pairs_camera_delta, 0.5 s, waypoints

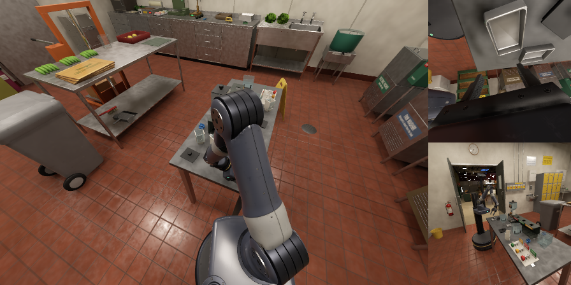R 138 174 755, 64 52 56, 6 -77 64, 76. Base. Head 6 50. Camera 759, 0 -64 -77

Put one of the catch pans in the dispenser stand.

position x=-63 y=-33 z=+22 rotation rx=+0.0 ry=+0.4 rz=+0.3
